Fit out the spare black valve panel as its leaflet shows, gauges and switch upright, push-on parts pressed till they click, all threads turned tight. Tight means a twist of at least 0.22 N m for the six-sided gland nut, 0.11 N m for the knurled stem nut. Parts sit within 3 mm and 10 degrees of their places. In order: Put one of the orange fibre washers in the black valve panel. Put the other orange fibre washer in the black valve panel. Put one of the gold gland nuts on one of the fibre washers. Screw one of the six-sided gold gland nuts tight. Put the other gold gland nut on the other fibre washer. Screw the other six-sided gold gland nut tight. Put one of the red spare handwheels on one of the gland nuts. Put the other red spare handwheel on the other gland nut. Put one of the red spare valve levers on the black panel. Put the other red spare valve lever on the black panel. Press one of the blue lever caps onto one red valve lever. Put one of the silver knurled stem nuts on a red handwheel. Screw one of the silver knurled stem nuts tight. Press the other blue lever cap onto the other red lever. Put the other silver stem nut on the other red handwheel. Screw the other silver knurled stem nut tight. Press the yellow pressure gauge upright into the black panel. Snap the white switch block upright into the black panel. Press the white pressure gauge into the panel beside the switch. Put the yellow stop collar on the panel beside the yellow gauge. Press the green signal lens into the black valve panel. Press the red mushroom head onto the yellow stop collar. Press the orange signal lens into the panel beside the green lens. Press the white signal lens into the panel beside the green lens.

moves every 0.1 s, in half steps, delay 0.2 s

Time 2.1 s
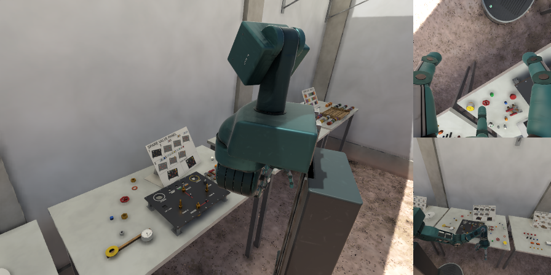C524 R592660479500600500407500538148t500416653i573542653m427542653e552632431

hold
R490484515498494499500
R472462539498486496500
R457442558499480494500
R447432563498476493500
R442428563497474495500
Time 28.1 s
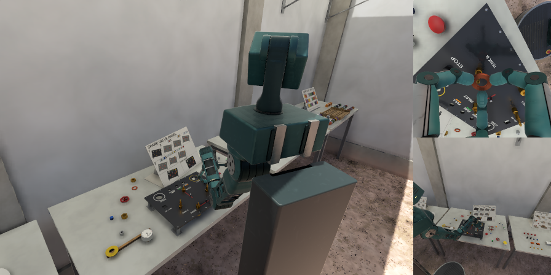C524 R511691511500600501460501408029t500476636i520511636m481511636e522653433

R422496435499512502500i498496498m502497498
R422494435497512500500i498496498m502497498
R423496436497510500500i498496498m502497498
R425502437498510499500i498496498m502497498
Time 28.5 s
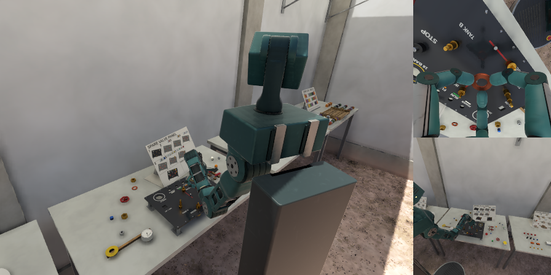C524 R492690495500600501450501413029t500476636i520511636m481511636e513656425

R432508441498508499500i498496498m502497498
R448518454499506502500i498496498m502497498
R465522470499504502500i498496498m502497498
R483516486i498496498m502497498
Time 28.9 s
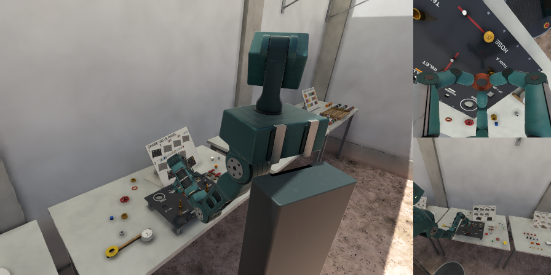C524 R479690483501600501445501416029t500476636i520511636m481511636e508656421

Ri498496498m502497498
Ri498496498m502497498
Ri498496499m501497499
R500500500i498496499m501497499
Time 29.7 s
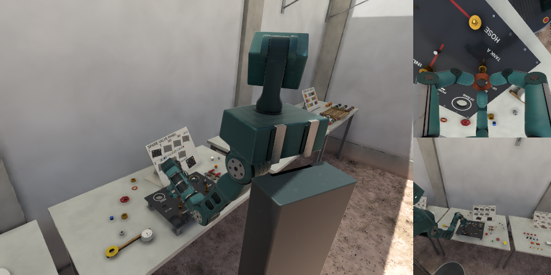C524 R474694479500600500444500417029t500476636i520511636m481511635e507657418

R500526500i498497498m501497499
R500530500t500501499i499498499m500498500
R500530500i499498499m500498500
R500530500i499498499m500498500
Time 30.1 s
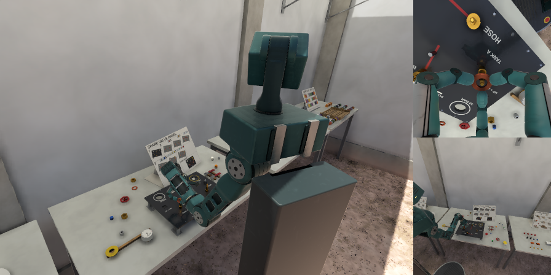C524 R474699479500600500444500417029t500476636i520511636m481511635e508657417

R500526500t500503499i498497499m502497499
R500522500t500502499i498497499m501498499
R500518500i498497499m501498499
R500516500i498497498m501498499
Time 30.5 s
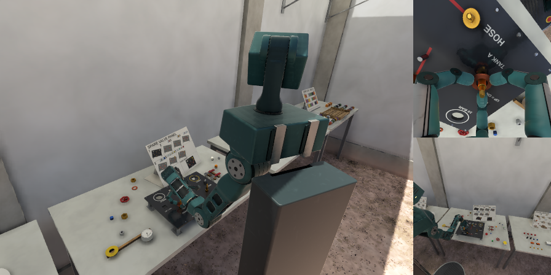C524 R474704479500600500444500417029t500476636i520511636m481511636e508658417

R500514500i497497498m502497499
R500512500i498497498m502497499
R500508500i498497498m502497499
R500506500i498497499m502497499
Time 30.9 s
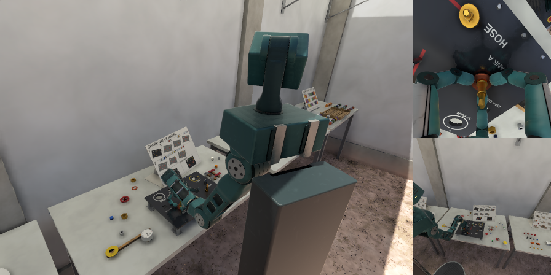C524 R474708479500600500444500417029t500476636i520511636m481511636e509658416

Ri498497499m502497499
Rt500503499i497497498m502497499
Ri497496498m502497499
Ri496496498m503496498
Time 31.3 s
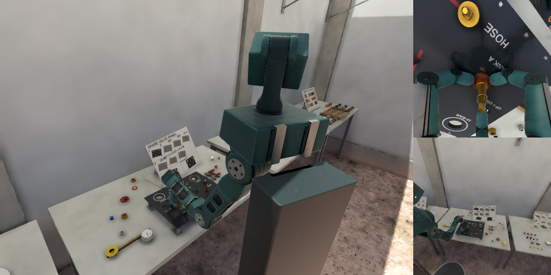C524 R474709479500600500444500417029t500476636i520511636m481511636e509658416

Rt500502499i497497498m502497499
Rt500501500i499499500m501499500
Rt500499500i501500500m499500500
Rt500498500i501501500m499501500
Rt500497500i502501500m498501500
Rt500497500i503502500m497502500
Rt500495500i505503500m495503500
Rt500495500i506503500
Ri505503501
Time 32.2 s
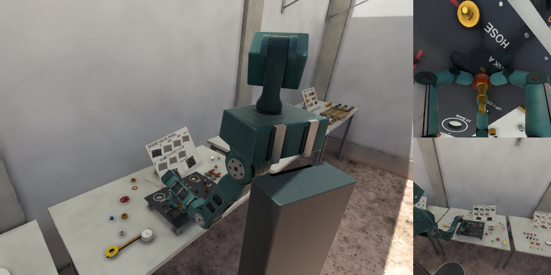C524 R474709479500600500444500417035t500473636i522513636m479512636e509658416

Ri502501501
Rt500498501
Rt500501501i497498499m503499499
R500496500t500503500i495497498m504498498
R500476500
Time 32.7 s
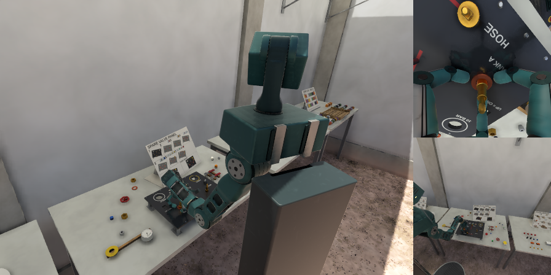C524 R474709479500600500444500417044t500468636i526515636m475514636e509658416

R500454500t500503498
R500434500t500499500i504502502m496502502
R500428500t500499500
R500436500t500499501
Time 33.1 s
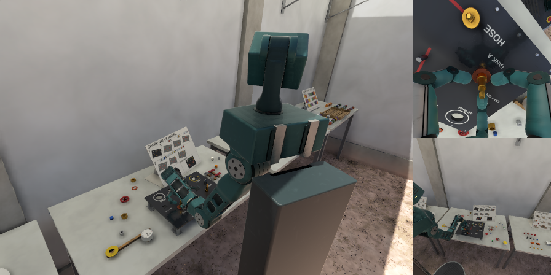C524 R474700479500600500444500417036t500472635i522513635m478513635e508658417

R500454500
R500476500
hold
hold
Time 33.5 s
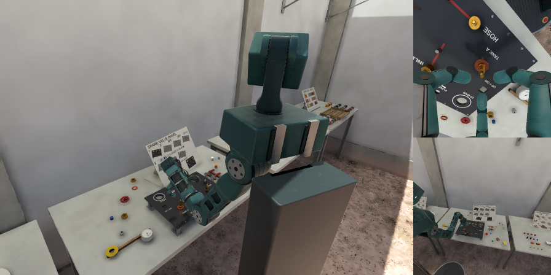C524 R474690479500600500444500417042t500470636i526515636m475515636e506656419

hold
B500500505
B500500514
B500500522
B500500518
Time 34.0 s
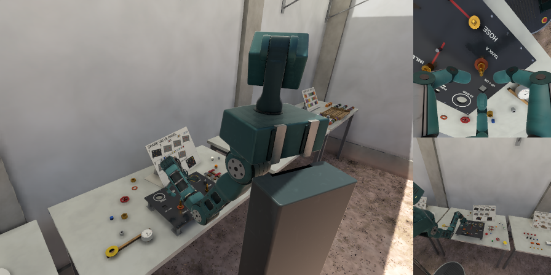C524 R472690477500600500445500416042t500470636i526515637m475515636e505656418

B503500510
B510500507
R500500503 B521500512
B533500518
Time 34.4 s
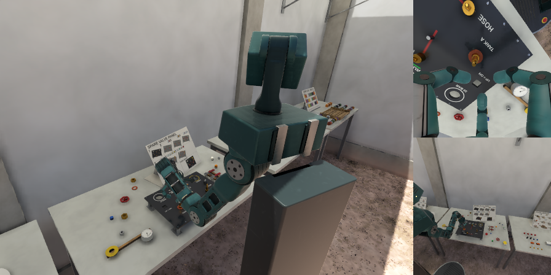C524 R468690475500600500448500415042t500470636i526515637m475515636e504656417

B543501525
B551501531
B558502535
B564502537
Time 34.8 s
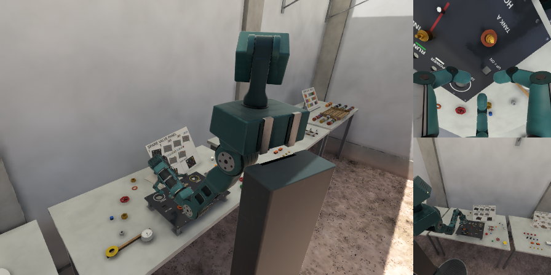C524 R455690484500600500453500411042t500470636i526515637m475515636e495656427

R498500499 B567502539
B568502539
B567503540
B563502538
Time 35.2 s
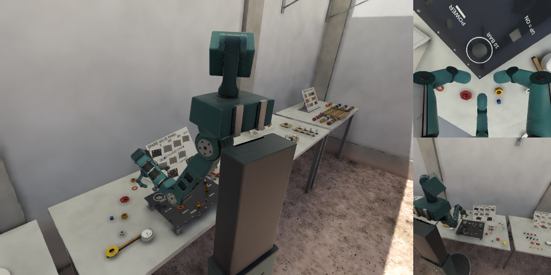C524 R426690499500600500465500406042t500470636i526515637m475515636e471656449

B558502534
B552502530
B544501526
B533501518
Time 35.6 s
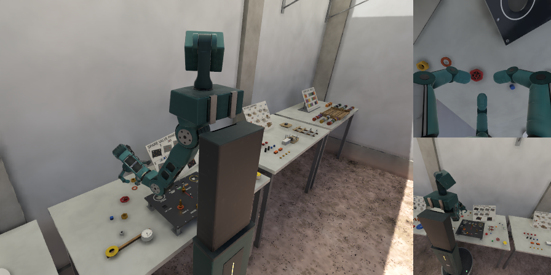C524 R402690507500600500474500403042t500470636i526515637m475515636e455656460

R503498500 B522501512
B511500506
hold
hold
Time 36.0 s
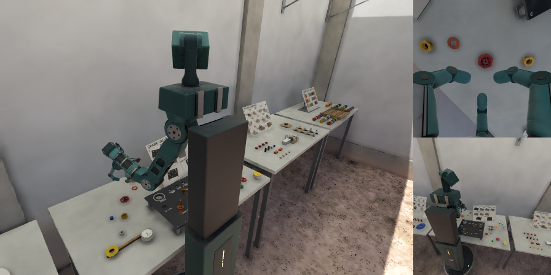C524 R389691511500600500479500402042t500470636i526515637m475515636e443656467

R504498498
hold
hold
hold
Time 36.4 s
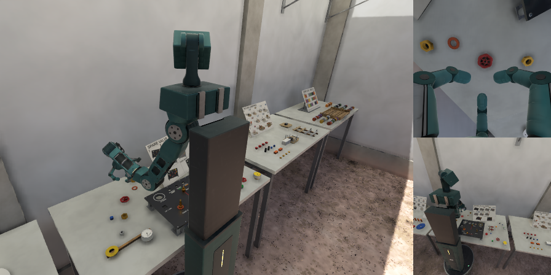C524 R390690511500600500479500402042t500470636i526515637m475515636e442656468

hold
hold
R507520526500506500500t500498500i501501500m498501500
R509542555500512500500
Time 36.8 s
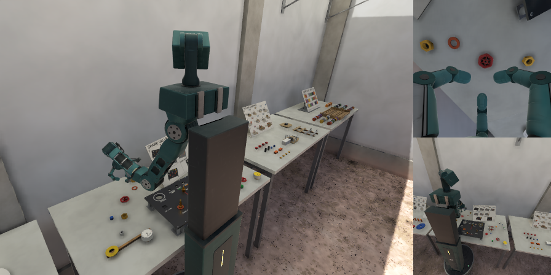C524 R390690511500600500479500402042t500470636i526515637m475515636e442656468

R513558571500516500500
R514562577500516500500
R515564575500514500500
R514562567502512501500
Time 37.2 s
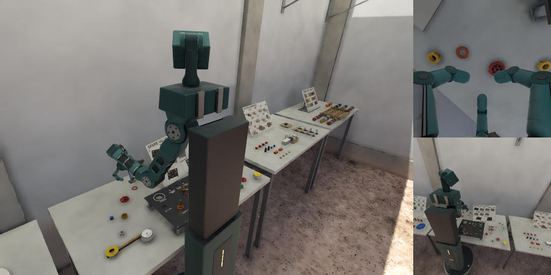C524 R392701524501600499469500405046t500469636i527515637m473516636e442655474

R510556547502510501500
R505548528502506501500
R501528514
hold
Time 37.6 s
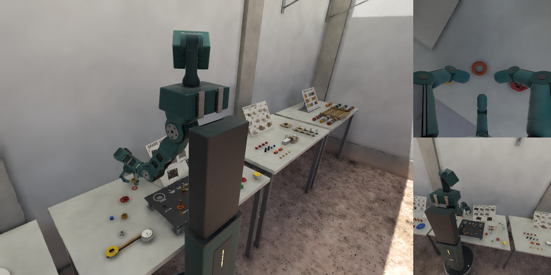C524 R395713535500600499462499407046t500469636i527515637m473516636e441652480

hold
hold
R500510497
R498520499
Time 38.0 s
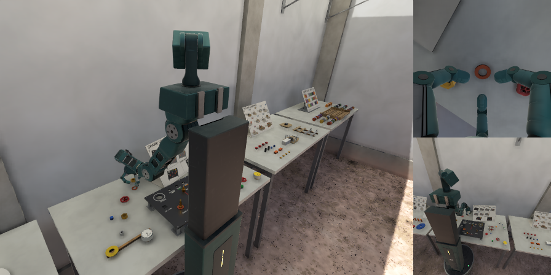C524 R395714536500600500462500407046t500469636i527515637m473516636e441652480

R498528499
R499528502
R500526500
R500522500
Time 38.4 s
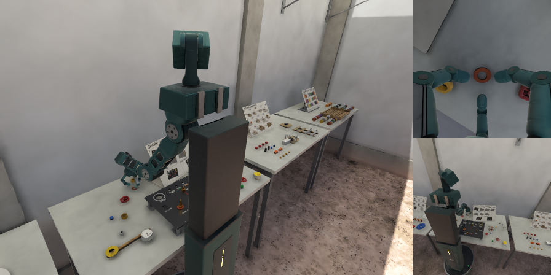C524 R394719535500600500462500407046t500469636i527515637m473516636e440651480

R500518500
R500512500
R500506500
hold
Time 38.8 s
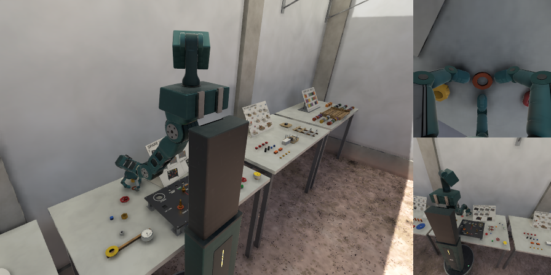C524 R394724535500600500462500407046t500469636i527515637m473516636e439650481

hold
hold
R500502500
hold
R500502500
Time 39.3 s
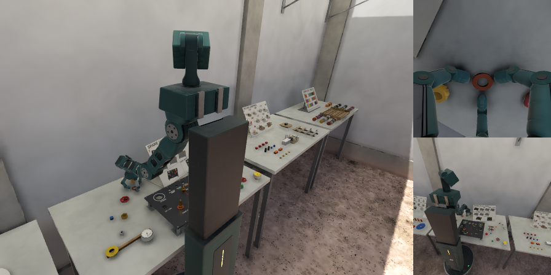C524 R394724535500600500462500407046t500469636i527515637m473516636e439650481

R500502500
Rt500504500i496497500m504498500
hold
Rt500504500i496497500m504498500
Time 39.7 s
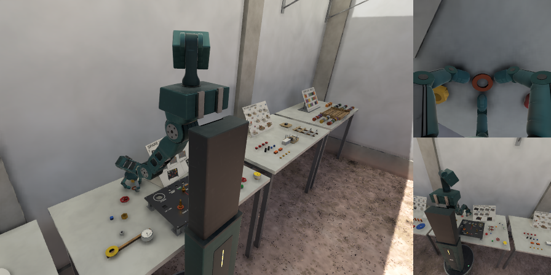C524 R394724535500600500462500407046t500469636i527515636m473516636e439650481

Rt500504500i496497500m504498500
Rt500504500i496497500m504498500
Ri496497500m504498500
Rt500503500i496497500m504498500
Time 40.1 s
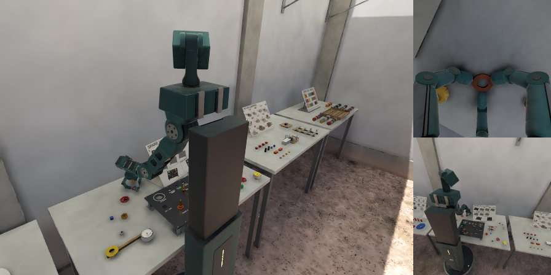C524 R394724536500600500462500407034t500474636i521512637m478513636e439650481

Rt500499500i499500500m501500500
R500502500t500501499i497498498m503498498
Rt500502498i495497496m504497497
hold
R500502500i496498497
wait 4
R501474498
R501440498
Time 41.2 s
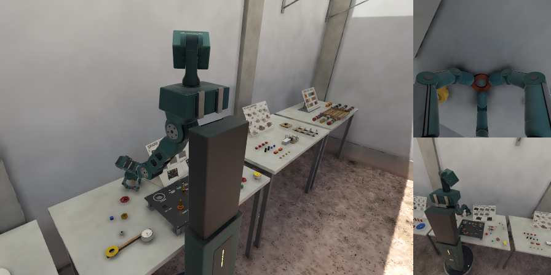C524 R394724535500600500462500407029t500476636i519511636m480511636e439650481

R500410500
R503396500
R508390499
R511390499
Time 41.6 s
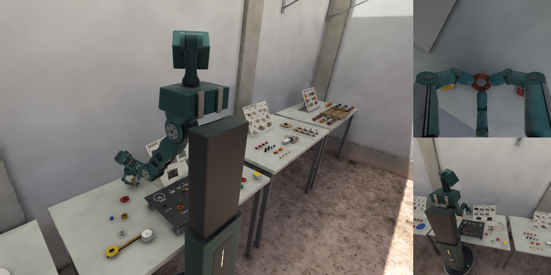C524 R394710535499600500462500407029t500476636i519511636m480511636e441652479

R514390499
R521390497
R532394496
R545400493503498500500
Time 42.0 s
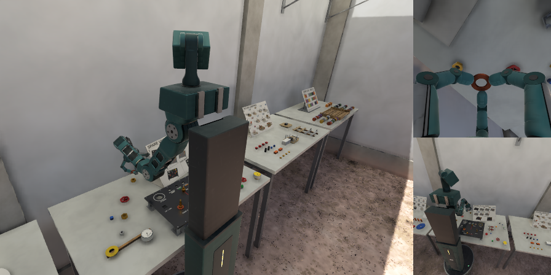C524 R397690535499600500462500407029t500476636i519511636m480511636e441651480

R566422487510494501500
R585450482517492501500i497497498m503497498
R599486481513496500500
R605514481506504499500i497497498m503497498
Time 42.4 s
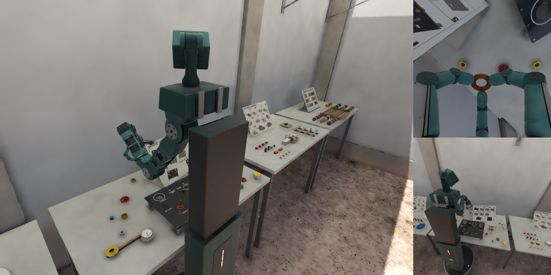C524 R408669533498600506465505406029t500476636i519511636m480511636e445654479

R606528482498508499500i497497498m503497498
R606530482496510499500i497497498m503497498
R606530482494514498500i497497498m502497498
R605530481493516496500i497497498m502497498
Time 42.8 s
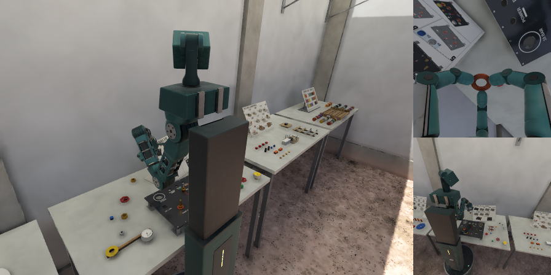C524 R431671529498600509463508407029t500476636i519511636m480511636e460662472

R605528481491520498500i497497498m502497498
R605528481490522499500t500503498i497497498m502497498
R605528481491524498500i497497498m502497498
R605530481494526498500i497497499m502497499
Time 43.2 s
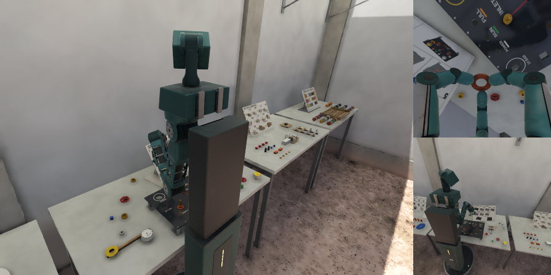C524 R450677525499600505453504412029t500476636i519511636m480511636e469665467

R605530481497526497500i497497499m502497499
R605530481500526497500i497497498m502497498
R605528481501528498500i497497498m502497499
R605528481501530498500i497497498m502497499
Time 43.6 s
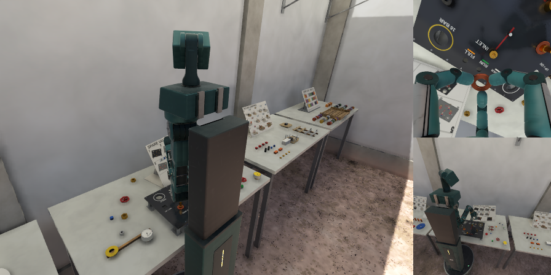C524 R476684520499600500436499423029t500476636i519511637m480511636e479667456

R605528481500530497500i497497498m502497499
R601528482500528497500i497496498m502497499
R585524485500522497500i497496498m502497498
R563518490500516497500i497496498m502497498
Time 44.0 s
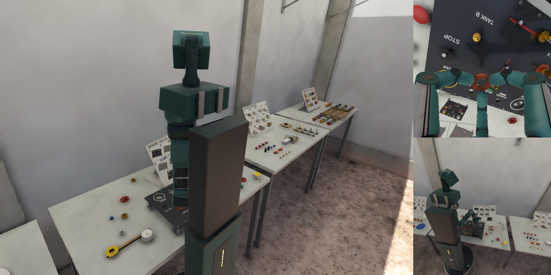C524 R495689517499600500422499437029t500476636i519511637m480511636e480667450

R535510495500510497500i497496498m502497498
Ri497496497m502497498
R502500501501500498500i497496497m502497498
Ri497496498m502497499
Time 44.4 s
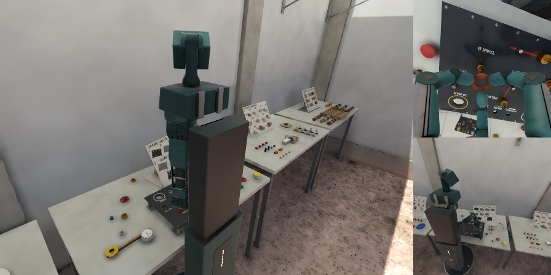C524 R509693514499600500415499448029t500476636i519511637m480511636e480667449

Ri497496498m502497499
Ri497496498m502497499
R498504499i497496498m502497498
R497510500i498496498m502497498
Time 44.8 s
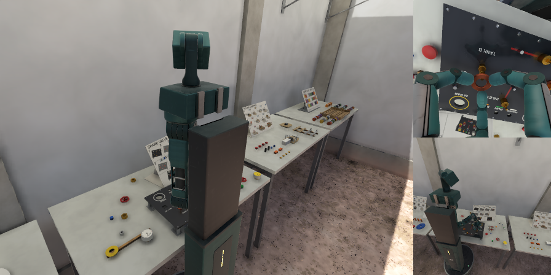C524 R509693514500600500415500447029t500476636i519511637m480511636e480667449

R497516500i498496498m502497498
R498520499i498496498m502497499
R500526500i498496498m502497499
R500528500i498496498m502497499
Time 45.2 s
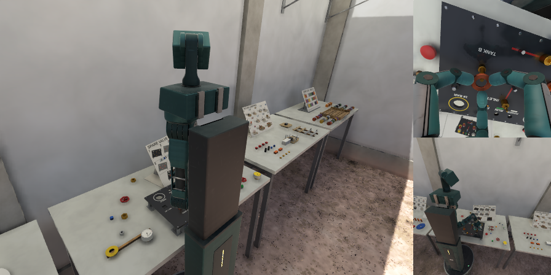C524 R509696514500600500415500447029t500476636i519511637m480511636e479667447

R500530500i498496498m502497498
R500530500i498496498m502497498
R500526500i498496498m502497498
R500522500i498496498m502497498
